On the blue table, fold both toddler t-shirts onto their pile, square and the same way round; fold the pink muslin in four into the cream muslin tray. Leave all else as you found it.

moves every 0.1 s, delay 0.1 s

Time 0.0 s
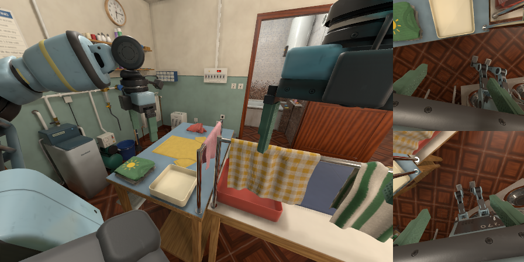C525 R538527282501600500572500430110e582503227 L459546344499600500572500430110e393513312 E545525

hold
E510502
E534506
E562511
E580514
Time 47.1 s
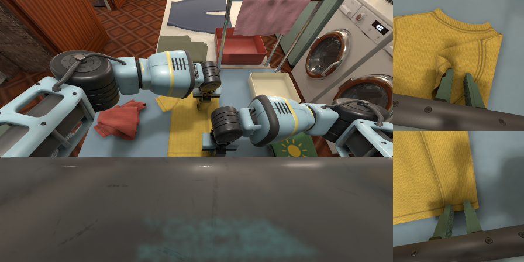C563 R519626291500600500600500501021e597571293 L508625358499593537600500501021e444551306 E500563

R486501500 L479500499
R486501499 L478500499500500500500
R486500499 L478501499
R486500500 L478500499
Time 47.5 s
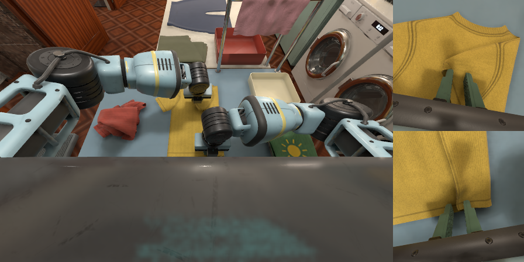C563 R512626291500600500600500501021e589573296 L498625358499593537600500501021e433550306 E500563

R486500500 L478500499
R485500500 L477500499500500500503e479495498
R482498500 L476498499e477493497
R479496500500500500504 L475495499499500500507e478493497
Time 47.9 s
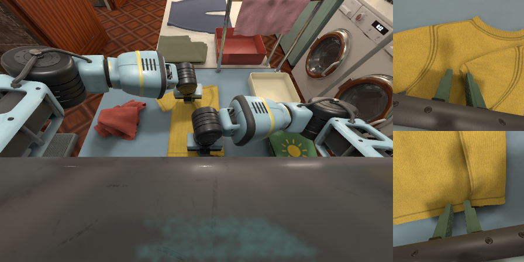C563 R506626291500600500600500501021e582574297 L488625357500593537600500501024e424548305 E500563

R476491501 L472488499e474490495
R473485503500500500503 L471481498498500500505e472486494
R470483503 L472480497498500500500
R470485502 L473485497498500500500
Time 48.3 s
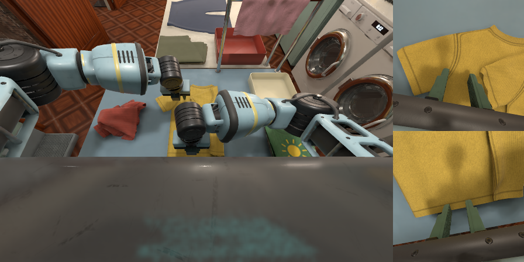C563 R496621292500600500600500501027e574573299 L478619356500593536600500501035e415544303 E500563

R470487502 L474489498
R471488502500500500503 L475492499499500500505
R471490501 L477495498
R472491501e472491501 L479496498
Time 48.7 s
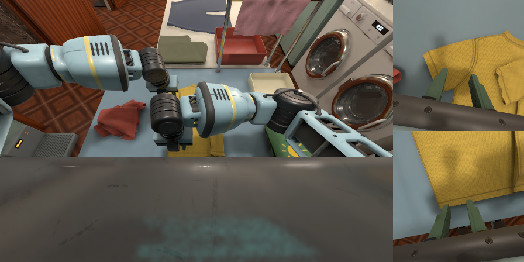C563 R482616293500600499600500501030e557570301 L465615355500594534600500501040e403541299 E500563

R482495500 L487498499
R494498500
hold
hold
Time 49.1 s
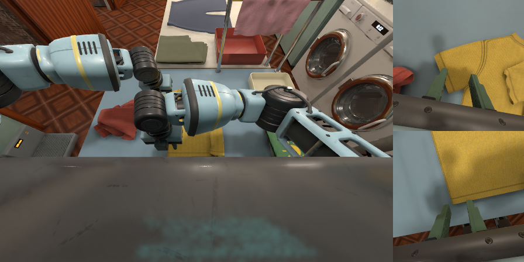C563 R477614293500600500600500501030e552568301 L462614355500594534600500501040e400540298 E500563

hold
hold
R498505499 L496505501
R497511499 L492511503e498502499
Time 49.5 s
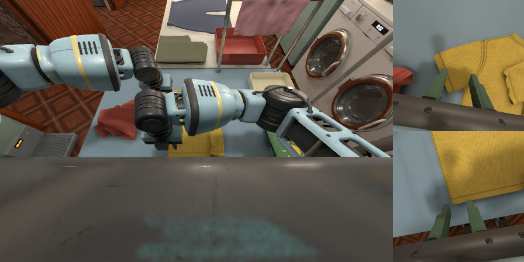C563 R477614293500600500600500501030e553568301 L462614355500594534600500501040e400540298 E500563

R495516498 L488516504
R494518498 L488518504
R496517498 L492518501
R499515499 L497515500
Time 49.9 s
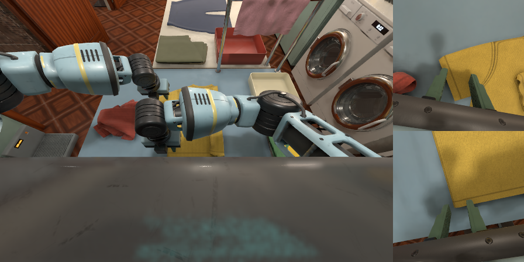C563 R475622292500600499600500501030e551572299 L457622356500594534600500501040e398544297 E500563

R500514500 L500512500
R500513500 L501512500
R500511500 L500510500
R500509500 L500508500
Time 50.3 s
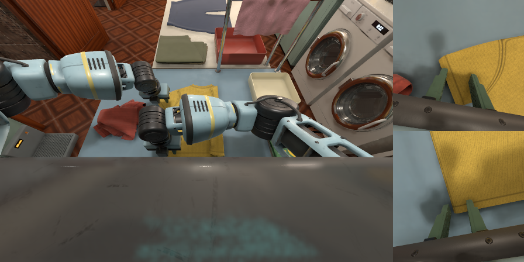C563 R475627292500600500600500501030e551574298 L457627356500594534600500501040e399547297 E500563

R500506500 L500506500
R500503500 L500504500
hold
L500504500500500500500
hold
